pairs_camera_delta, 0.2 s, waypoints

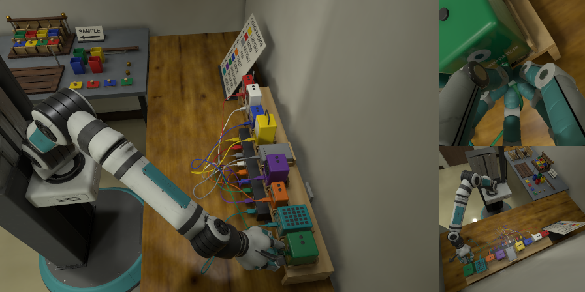R 153 293 789, 69 38 62, -71 50 49, 10, tips 0 -11 146, 12 -2 147, 7 12 148, -9 12 148, -12 -2 147. Base. Camera 906, 1 -63 -78

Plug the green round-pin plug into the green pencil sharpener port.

position x=+5 y=-1 z=+0 rotation rx=-0.5 ry=-0.8 rz=+0.6 grip=-10 thumb thumb_x=+0 thumb_y=+5 thumb_z=-3 index index_x=-8 index_y=+1 index_z=-4 middle middle_x=-6 middle_y=-10 middle_z=-6 ring ring_x=+7 ring_y=-10 ring_z=-6 little little_x=+8 little_y=+1 little_z=-4 | base forward=+0 left=+0 turn_left=+0.0
